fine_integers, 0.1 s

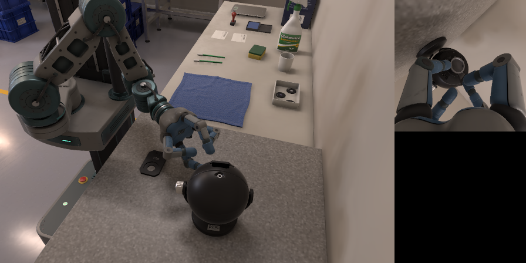R 232 548 107, 56 82 -9, -8 16 98, 42, tips 0 -41 158, 21 0 124, 0 20 154, -21 0 124. Camera 687 641 594, -72 -19 -66, -28 96 3
23237,54798,10684,4451,19640,17067,4242,0,-4095,15760,2115,0,12408,0,2046,15441,-2114,0,12407

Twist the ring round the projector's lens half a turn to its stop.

23232,54805,10681,4446,19646,17060,5310,0,-4164,15726,2080,0,12486,0,3250,15647,-2080,0,12486
